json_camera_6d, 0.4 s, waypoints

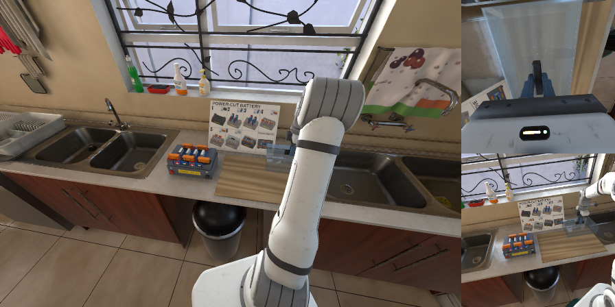R 303 -6 804, 0 76 66, -16 65 -75, 16. Base. Camera 673, 0 -75 -66
{"arm": {"position": [0.303, -0.006, 0.804], "rotation": [0.987, 0.104, -0.121, -0.160, 0.647, -0.745], "gripper": 0.016}, "base": [0.000, 0.000, 0.000]}

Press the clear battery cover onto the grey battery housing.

{"arm": {"position": [0.204, -0.054, 0.773], "rotation": [0.986, 0.111, -0.127, -0.168, 0.650, -0.741], "gripper": 0.000}, "base": [0.000, 0.000, 0.000]}
